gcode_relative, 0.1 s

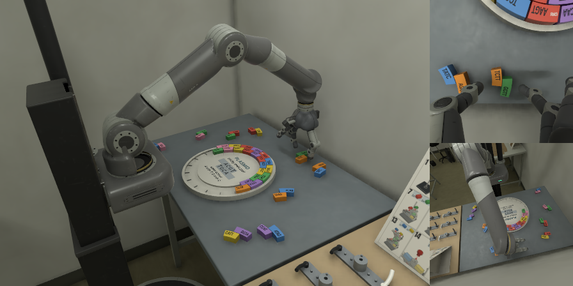R 732 1 53, 0 3 -100, 6 100 3, 73, tips 0 -49 176, 30 125 157, 0 47 178, -30 125 157. Base. Camera -64 -889 720, 37 80 -47, 88 -46 -9

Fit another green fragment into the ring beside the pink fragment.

G91 G1 X-0.5 Y0.9 Z-5.1 A0.0 B0.0 C-0.2 S64.0
M100 (thumb) 0.0 2.3 0.0
M100 (middle) 0.0 -2.5 0.0
